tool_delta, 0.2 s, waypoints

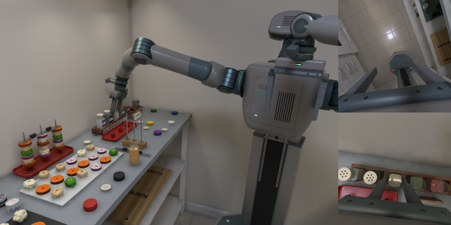R -329 492 1388, -25 96 10, 35 0 94, 52. L 395 234 717, 0 100 0, -80 0 60, 128. Base. Camera 563, 1 32 95, 100 -2 0

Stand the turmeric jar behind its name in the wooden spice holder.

R505500481500500500501 L499500500500500500500 B499500500
